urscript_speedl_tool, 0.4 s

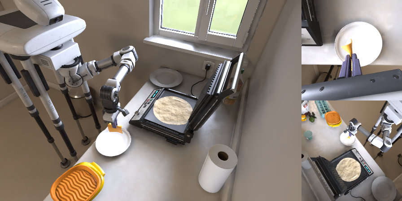R -188 751 622, 1 100 0, -22 0 -97, 5. Camera 880, 0 68 74, 100 -1 0

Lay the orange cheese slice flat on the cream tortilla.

speedl(in_tool([0.159, -0.107, -0.096, 0.00, 0.00, 0.00]), a=5)
rq_move(241)
